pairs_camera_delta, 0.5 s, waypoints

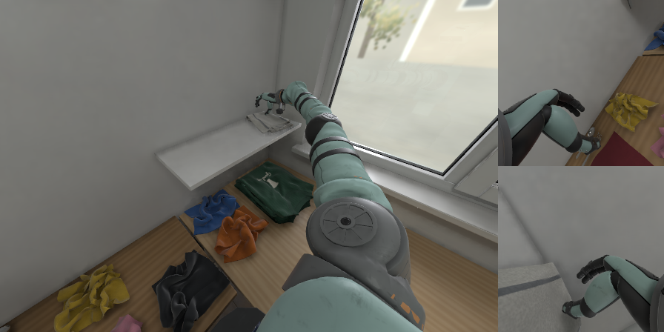R 63 -279 812, -27 37 89, -70 -71 8, 45, tips 12 10 104, 18 68 105, 3 68 105. L -500 267 233, -1 79 61, 56 51 -65, 50, tips 13 -8 104, 18 -71 105, 4 -71 106. Base. Head -46 37. Camera 1537, 1 -79 -61

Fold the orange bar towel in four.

R: position x=+7 y=-23 z=-64 rotation rx=-5.4 ry=+4.1 rz=+2.2 grip=-1 thumb thumb_x=+0 thumb_y=+0 thumb_z=+0 index index_x=+0 index_y=+0 index_z=+0 middle middle_x=+0 middle_y=+0 middle_z=+0 | L: position x=+0 y=+0 z=+0 grip=-1 thumb thumb_x=+0 thumb_y=+0 thumb_z=+0 index index_x=+0 index_y=+0 index_z=+0 middle middle_x=+0 middle_y=+0 middle_z=+0 | head pan=+0.1 tilt=+0.0
